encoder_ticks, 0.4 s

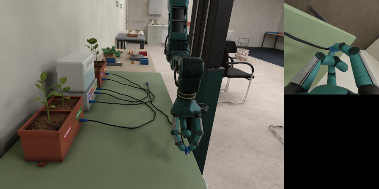R joints -70 24 73 1 -107 -1, 245 459 59, 15 48 -86, 30 81 50, 22, tips 0 29 107, 12 7 154, -12 7 154. Torso joints 812. Base. Camera 569 896 434, -33 -87 -37, -94 34 5
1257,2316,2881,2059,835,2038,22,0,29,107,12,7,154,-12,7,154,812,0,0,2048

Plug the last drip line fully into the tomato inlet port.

1357,2313,2928,2134,806,2223,7,0,29,107,-1,-1,147,1,0,147,812,0,0,2048
